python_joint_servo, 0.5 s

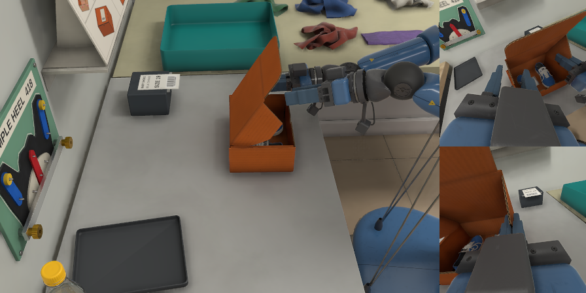R joints -24 -7 88 -104 -18 106, 572 -66 120, 99 12 -7, 12 -99 1, 6. L joints -13 -22 129 -2 -37 -21, 495 124 218, 92 -19 -34, -32 -87 -37, 43. Torso joints 722. Base. Camera 538 1001 826, 11 -75 -65, -99 -11 -3
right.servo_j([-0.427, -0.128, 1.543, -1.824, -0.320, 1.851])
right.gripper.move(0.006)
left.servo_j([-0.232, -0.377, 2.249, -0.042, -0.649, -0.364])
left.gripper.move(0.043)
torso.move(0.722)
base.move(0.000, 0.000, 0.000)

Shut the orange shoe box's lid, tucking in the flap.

right.servo_j([-0.428, -0.127, 1.540, -1.832, -0.324, 1.860])
right.gripper.move(0.005)
left.servo_j([-0.187, -0.134, 2.487, 0.130, -1.358, -0.742])
left.gripper.move(0.044)
